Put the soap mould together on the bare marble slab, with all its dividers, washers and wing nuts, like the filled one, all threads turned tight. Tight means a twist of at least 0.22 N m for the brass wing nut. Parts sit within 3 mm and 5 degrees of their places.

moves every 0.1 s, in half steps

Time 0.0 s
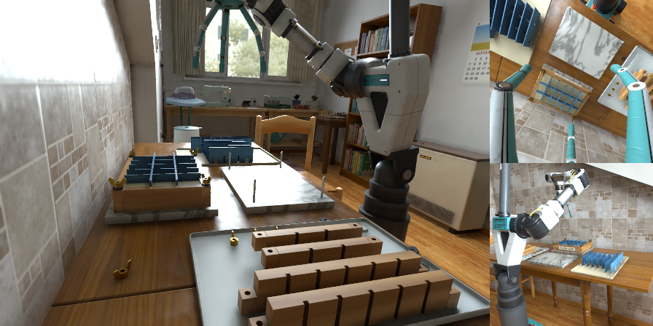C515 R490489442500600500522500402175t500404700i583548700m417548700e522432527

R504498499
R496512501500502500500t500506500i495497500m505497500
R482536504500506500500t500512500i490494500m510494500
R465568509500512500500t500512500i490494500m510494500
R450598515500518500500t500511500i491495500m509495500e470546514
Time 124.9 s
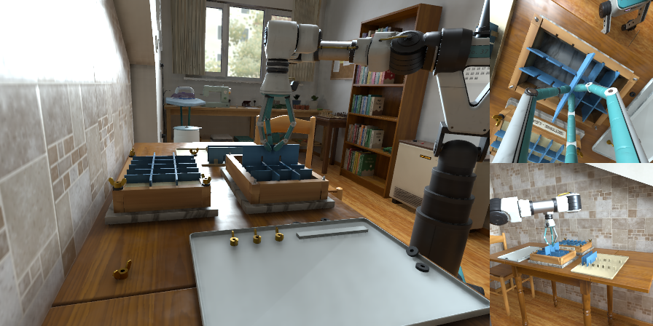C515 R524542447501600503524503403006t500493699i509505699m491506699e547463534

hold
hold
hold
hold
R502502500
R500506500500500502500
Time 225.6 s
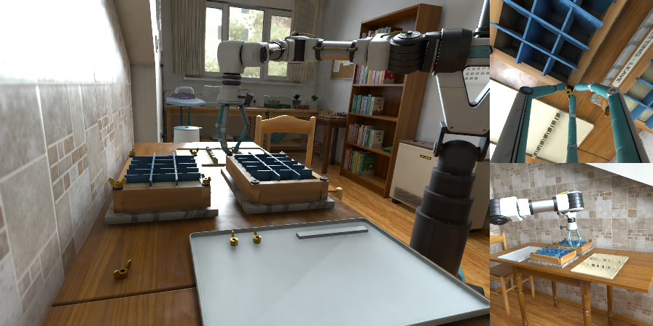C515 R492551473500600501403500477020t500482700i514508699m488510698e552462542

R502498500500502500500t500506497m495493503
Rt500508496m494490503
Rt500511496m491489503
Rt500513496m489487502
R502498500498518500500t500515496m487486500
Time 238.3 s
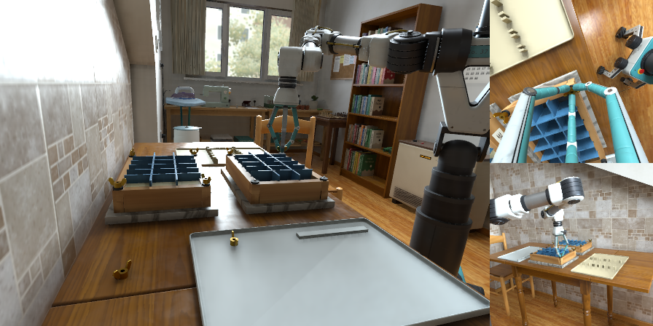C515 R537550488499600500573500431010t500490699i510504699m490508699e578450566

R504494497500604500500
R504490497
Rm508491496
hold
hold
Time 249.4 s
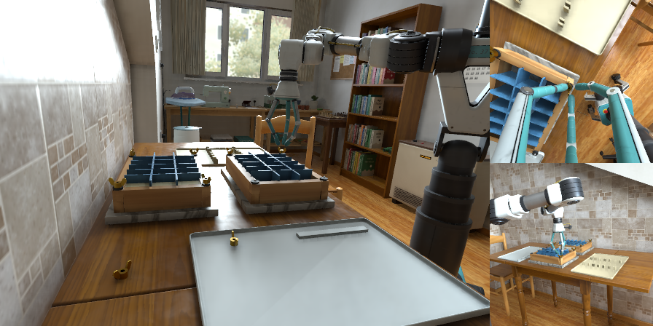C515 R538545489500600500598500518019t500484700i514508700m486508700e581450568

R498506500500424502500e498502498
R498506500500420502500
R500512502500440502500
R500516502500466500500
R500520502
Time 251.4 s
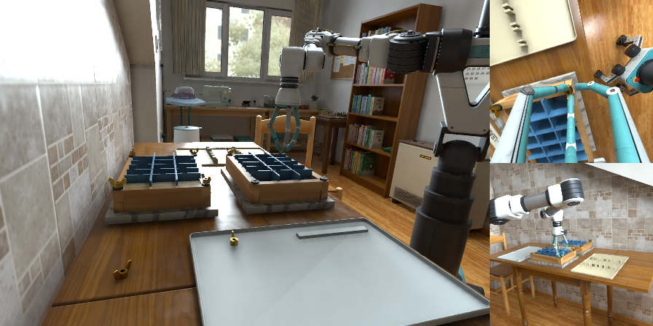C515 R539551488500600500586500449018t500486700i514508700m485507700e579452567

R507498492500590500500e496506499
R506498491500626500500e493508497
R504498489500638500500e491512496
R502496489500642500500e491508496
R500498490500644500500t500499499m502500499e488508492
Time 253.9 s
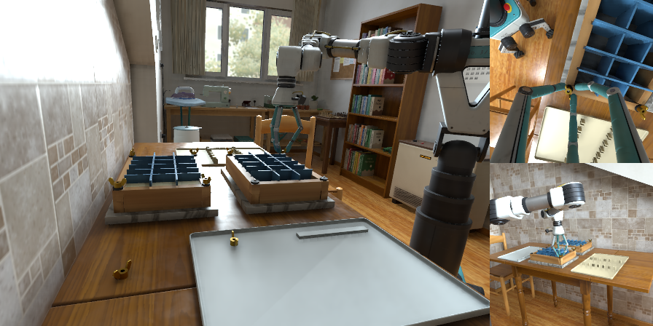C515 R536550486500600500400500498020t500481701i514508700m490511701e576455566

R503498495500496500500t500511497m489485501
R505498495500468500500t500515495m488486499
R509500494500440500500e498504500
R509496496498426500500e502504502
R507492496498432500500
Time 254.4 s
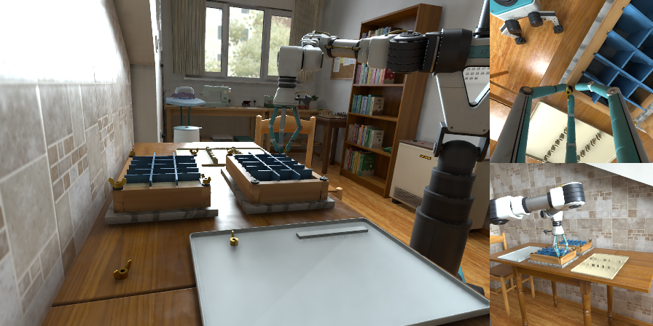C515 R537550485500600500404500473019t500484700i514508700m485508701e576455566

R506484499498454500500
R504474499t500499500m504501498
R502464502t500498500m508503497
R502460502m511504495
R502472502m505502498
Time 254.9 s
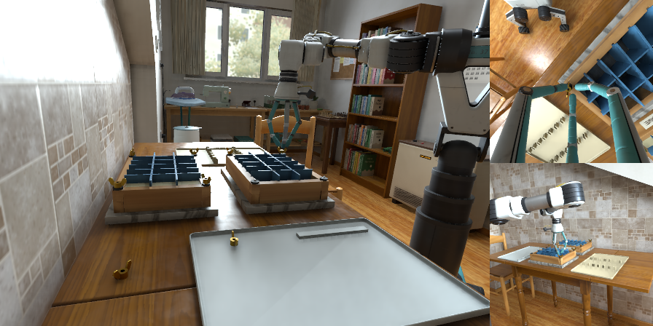C515 R537545485500600499411500454017t500484700i514508700m492510697e577454567

Rm498499501
Rt500501500m495498503
Rm495499502
Rm498499501
hold
R494498483
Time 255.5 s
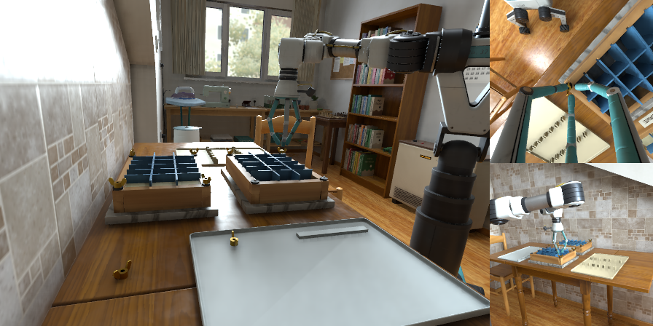C515 R537544485500600499411500454018t500484699i514508700m487508700e577454567

R480496455
R459496415e419530437
R439498378e392544406
R428498352
R421498339
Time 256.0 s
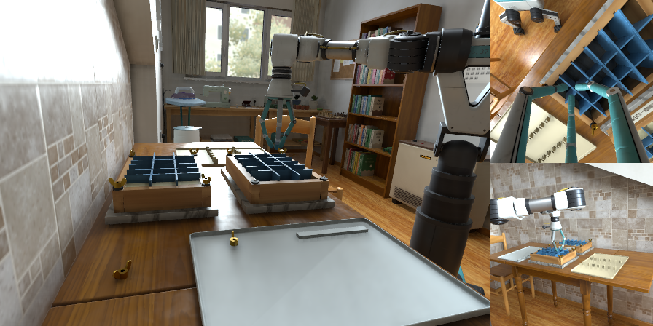C515 R528544468500600500411500455018t500484699i514508700m487508700e562460554

R420498333502500502500
R420498333
R420498333500500502500
R420498333e435544330
R420498335e451542328
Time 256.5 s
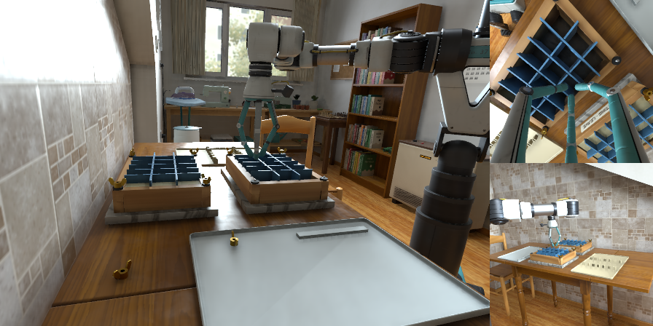C515 R512545438501600501411501455018t500484699i514508700m487508700e542471521

R420496333e464532318
R420496335e479528312
R421496339e494522307
R428496354e506510315
R441496377e516506333
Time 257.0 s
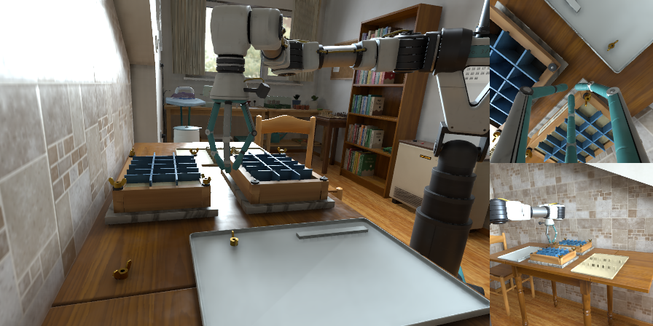C515 R494545401502600501411502455018t500485699i514508700m487508700e537476482

R459496415
R478496454
hold
hold
hold
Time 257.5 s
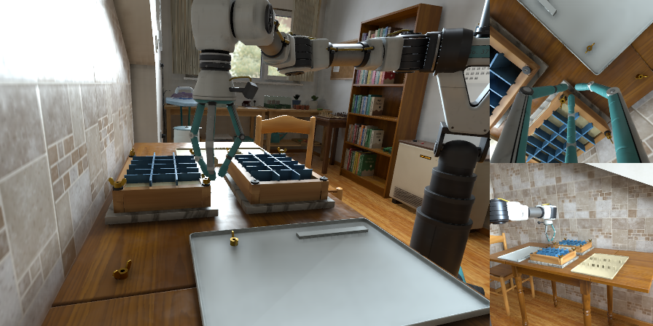C515 R488545390501600500411501455018t500484699i514508700m487508700e539476468

hold
R502496502 B500500501
B500500511
B500500528
B499500542
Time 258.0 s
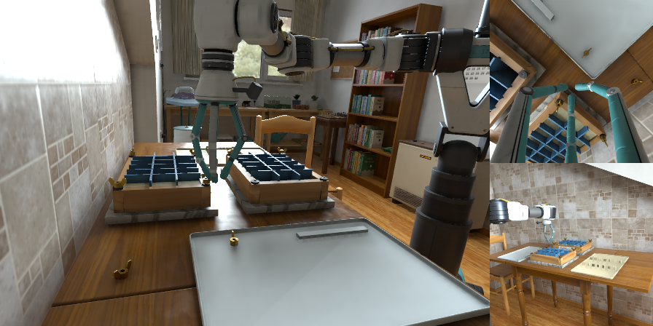C515 R489545386500600500412500453018t500484699i514508700m487508700e539476463

B499500544
B500500534
B500500517
hold
hold
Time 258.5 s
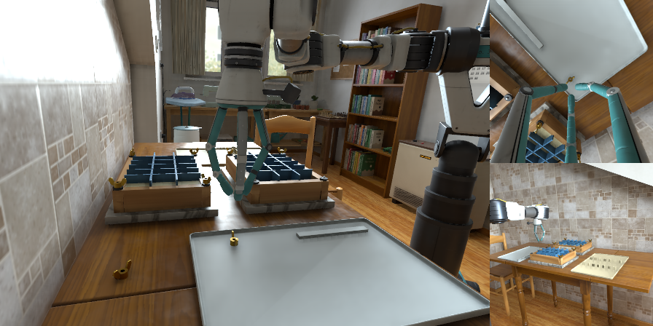C515 R501545366500600501418500443018t500484699i514508700m487508700e541476449

hold
hold
hold
R505498503500494500500
R503512504500464500500t500495500i504502500m496503500
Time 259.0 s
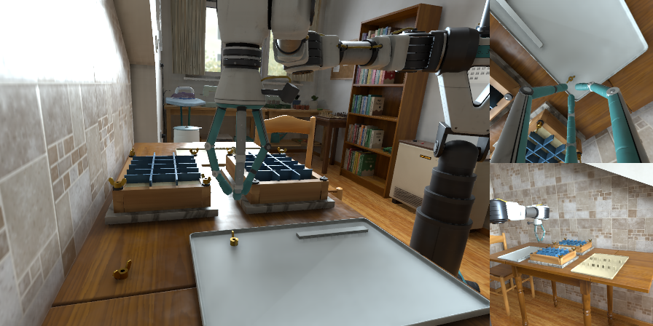C515 R501545366500600500418500443018t500485699i514508700m487508700e541476450

R503528505500428500500
R503544505500402500500
R503554505500398500500i501501500
R503562504500424500500
R502562502
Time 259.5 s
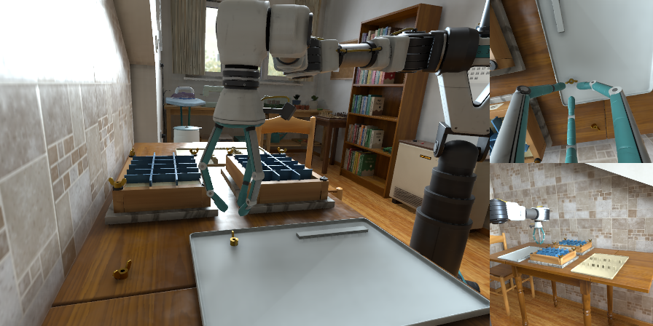C515 R501554367500600500461500408027t500480700i517510700m483510700e541480450

R502546502
hold
hold
hold
hold
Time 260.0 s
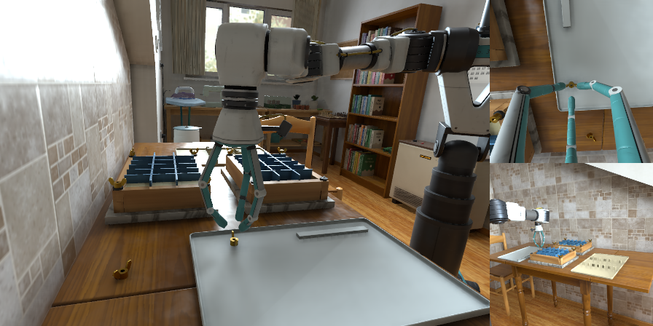C515 R500560367500600500467500405027t500480700i517510700m483510700e542482450

R504510501498484500500e501500496
R504524501498472500500
R504534501498472502500
R504534501
R504532501
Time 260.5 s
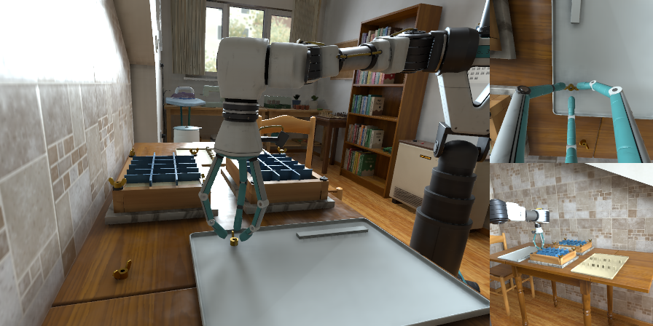C515 R501565366499600500480500402027t500480700i517510700m483510700e542483450

R504528501
R502518502
R502508502
hold
hold
hold
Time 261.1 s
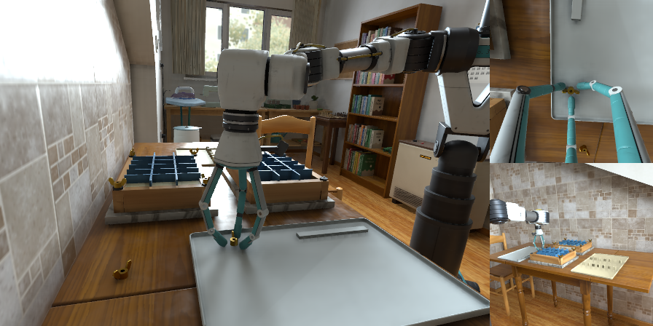C515 R501569366499600500481499402027t500480700i517510700m483510700e542485450

Rt500505500i495497500m505497500
hold
Rt500505500i495497500m505497500
Rt500505500i495497500m505497500
Rt500505500i495497500m505497500
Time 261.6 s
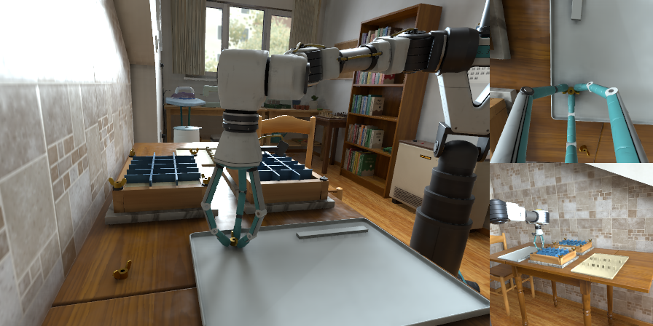C515 R501569366499600500481499402015t500486700i512507700m488507700e542485450

Rt500505500i495497500m501499500
Rt500506499i499500499
Rt500504498i494497497m507495497
Rt500507497i490494496m513492495
hold
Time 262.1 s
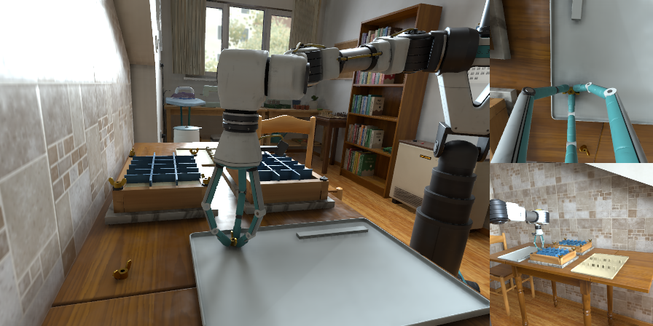C515 R501569366499600500481500402010t500488699i509505699m490507700e542485450

Ri491495497m511493496
hold
Rm510493496
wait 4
R504496501
hold
hold
R502492502
R502486502
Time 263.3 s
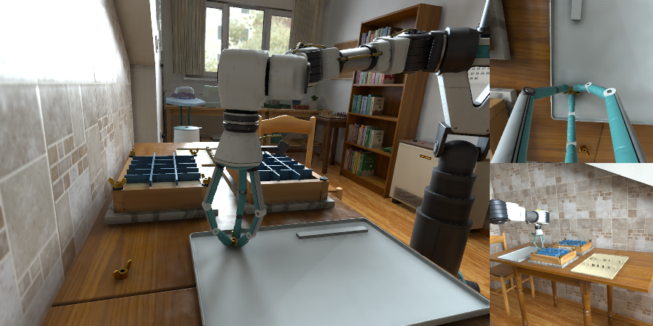C515 R501569366499600500481500402010t500488699i509505700m490507700e542485450

R502478502
R504468501500498500500
R504442501500484500500
R505414503500466500500
R513386512500430500500
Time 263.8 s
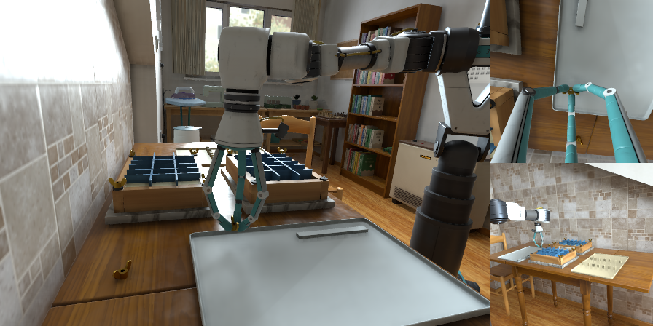C515 R501559366499600499491499400010t500488699i509505700m490507700e541482451

R525378523500398500500e482450532
R546400543500374500500
R565434564502364500500
R578470578502362500500
R582488581502362500500
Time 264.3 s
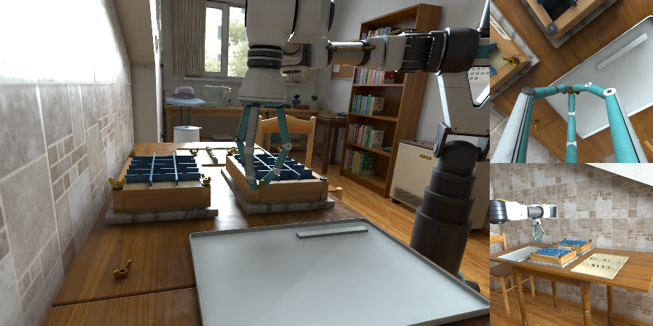C515 R510544375499600499564500423010t500488699i509505700m490507700e537475464

R582496581502362500500e487492593
R582496579502360500500e491490584
R580496577502360500500e495488583
R580498577502360500500e498492576
R580500577502360500500e500490578
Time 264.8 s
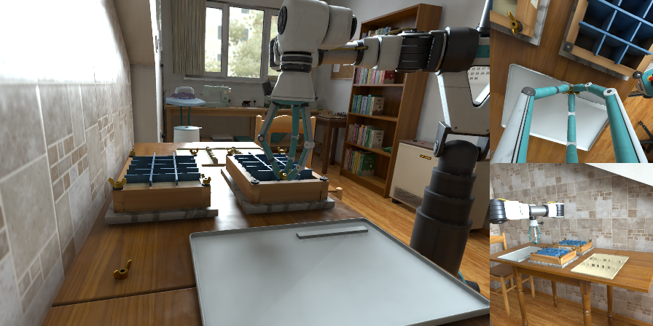C515 R527544392499600499598501520010t500488699i509505700m490507700e535473483

R580500579502360500500
R582498581502360500500
R585498584502360500500
R592498589502362500500
R595500592502366500500
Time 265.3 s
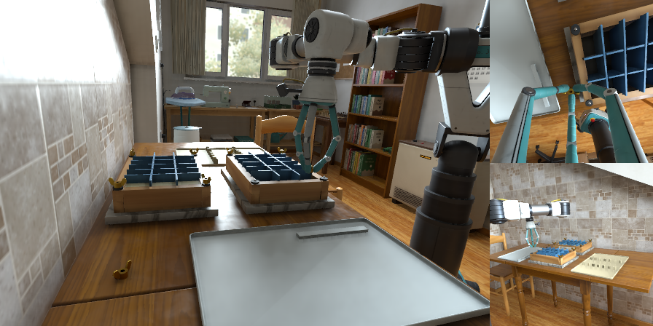C515 R544544409499600499538501592010t500488699i509505700m490507700e536471499

R590508585502386500500
R575518572502412498500
R548520545502448498500m509492496
R525516523
hold
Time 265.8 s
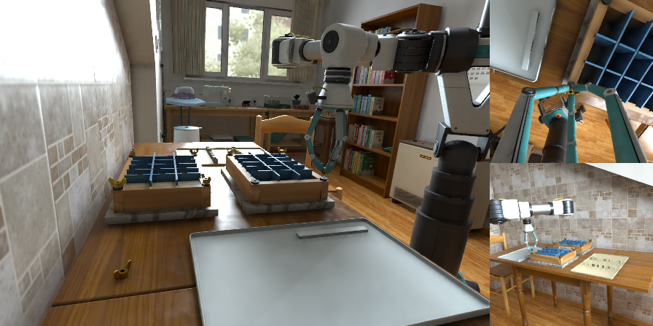C515 R556547420499600499491501600010t500488699i509505699m489506700e539469510

R503502504500498500500
hold
R502498502
hold
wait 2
R500502502
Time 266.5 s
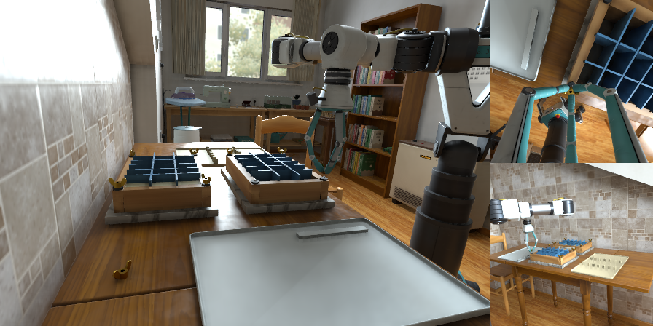C515 R556548420500600499490501599010t500488699i509505699m489506700e539469510

R496506503
R496510503
R498508502
R502508502
R502506502500508500500
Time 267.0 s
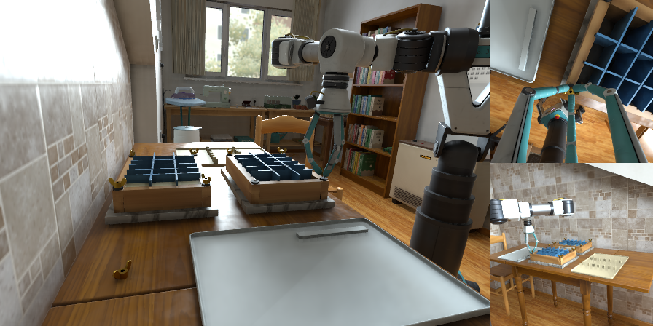C515 R555550420500600499490501599010t500488699i509505699m489506700e539470511

R504502501500546500500
R507500503500592500500i493496497m510494496
R509498502500628500500
R508498500500642500500
R506498499500648500500
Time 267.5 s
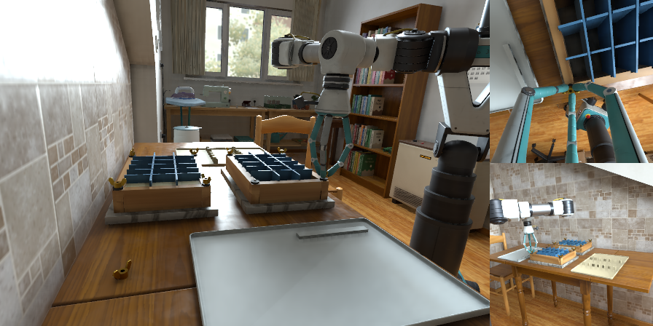C515 R556550420500600500556501583010t500487700i510503700m492507699e539470510

R506498499500648500500i491498497m507492496
R506498499500650500500
R505498497500650500500
R505496497500650500500
R505496495500642500500i491499497m506491497
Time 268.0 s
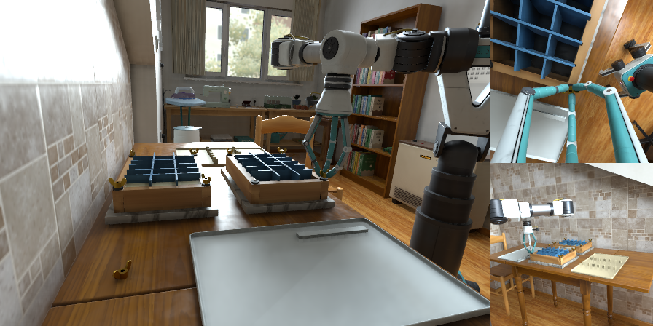C515 R556551420499600500600501493010t500487700i510503699m492506699e539470509

R505494497500604500500
R504490497
R504490497500522500500
R504490497
hold
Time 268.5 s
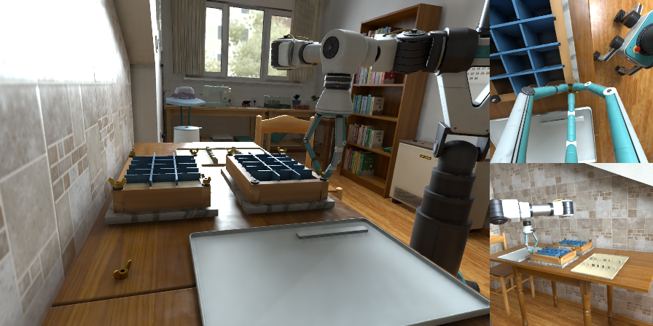C515 R556550420500600501591501459010t500487700i510503699m491505699e538471509

hold
R504494499t500507498i493500498m505494498
R502496500t500502499i498500499m502498499
Rt500499500i501500500m499500500
R506496501t500499500i501501500m499501500
R520490506494496491500t500498500i502502500m498501500
R537484513490492484500t500498500i502502500m498501500
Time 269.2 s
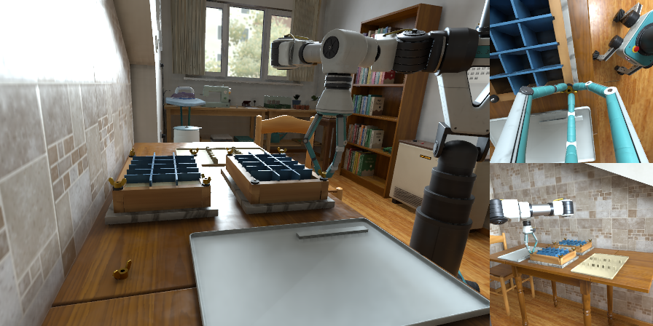C515 R557550420502600500592498460017t500482701i512504699m489507700e539470509

R544484515492490483500t500496499i506505500m494503500
R545488511496490489500t500493499i509507500m490505500
R538494498499490496500t500489499i511508500m489507500
R534498489500490498500t500493500m492505500
R526498480500490500500i504503500
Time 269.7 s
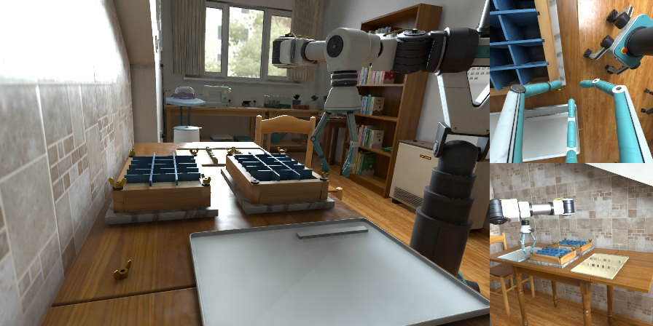C515 R565548420508600497594492466042t500470700i523513700m477513700e539469512

R519498472500490500500
R506498468500490500500t500501500
R495498466500490500500
R484498471500490500500t500503500
R475498477498488500500
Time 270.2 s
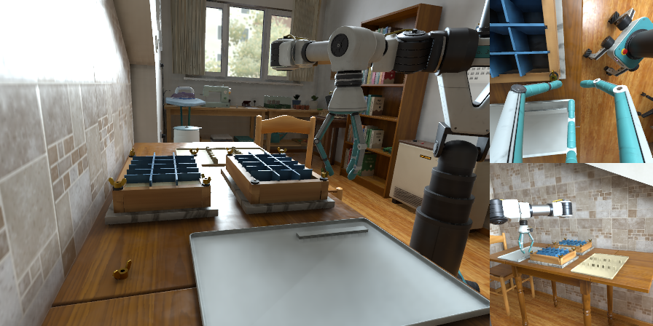C515 R565548414508600498596491473042t500473700i524514700m476514700e538472505

R468498486498488500500
R464496504498488500500
R469496517500490500500t500497500
R473498526500490500500t500496500
R483498534500490502500t500494500
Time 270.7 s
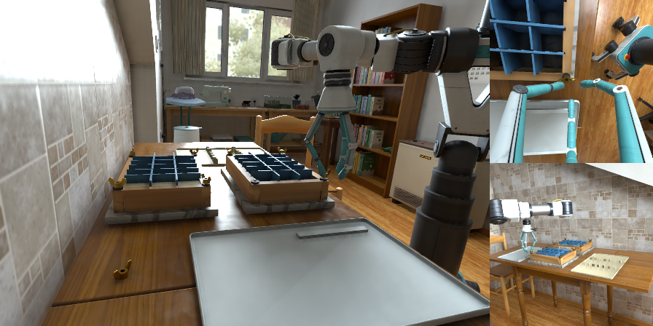C515 R559548415509600498598491480041t500475699i524514700m476514700e538471507

R494498540500490502500t500494501
R507498542500490502500t500494501
R518498539500490500500
R529498531500490500500
R537498521500490500500
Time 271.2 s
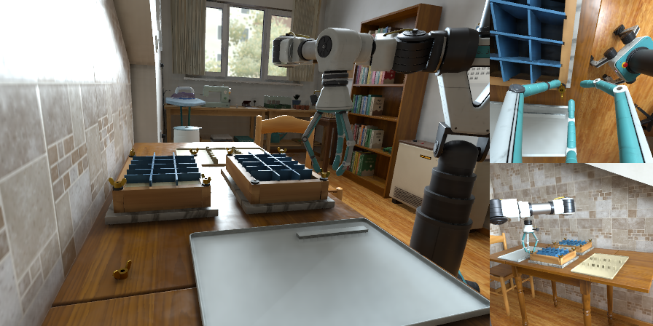C515 R561548422508600498599492487046t500467700i524514700m476514700e540468514

R540498508502490500500t500502500
R540498496502490500500t500504500
R536498484502490500500t500506499
R528498476500490500500t500507499
R516498468500490498500t500508499
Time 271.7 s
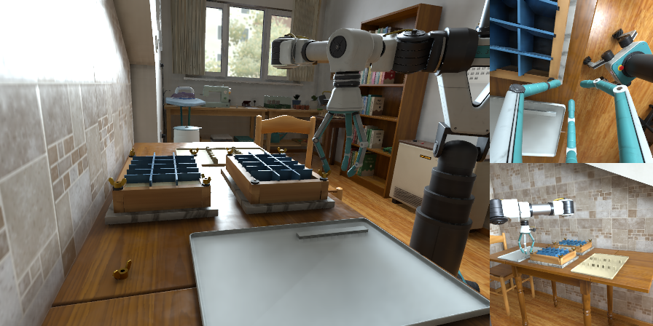C515 R567549421508600500600492494045t500469700i524514700m476514700e539470510

R503498465500490498500t500508499
R491498465498490500500
R481498469498490500500
R472496481498490500500t500499500
R464496495500490500500t500497500
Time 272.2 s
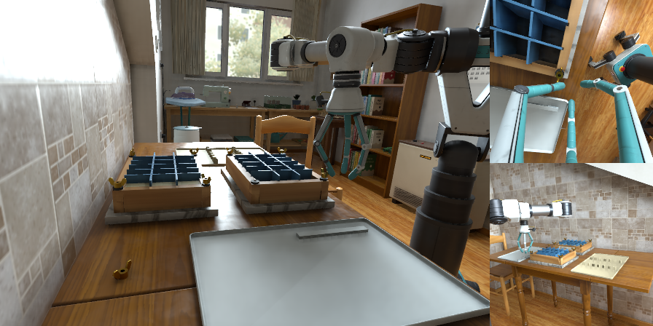C515 R564549415509600500600491501039t500478699i524514700m476514700e538472505

R465496507500490500500t500495501
R467498519500490500500t500494501
R476498530498490502500t500492501
R486498538498490502500t500492501
R498498541500490502500t500493501
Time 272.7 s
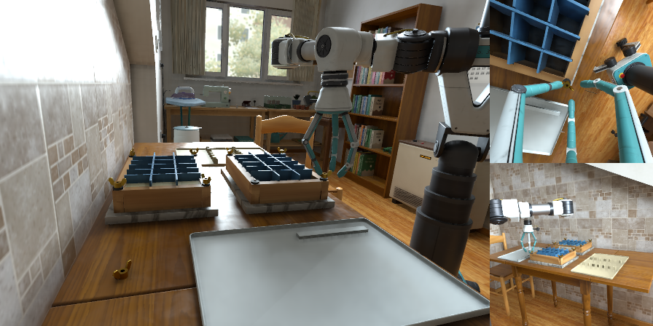C515 R559549419509600500599491508043t500473699i525514700m476514700e539470509

R511498541500490500500
R522498534502490500500
R532498526500490500500t500501500
R536498515500490500500t500503500
R539498502500490500500t500504500
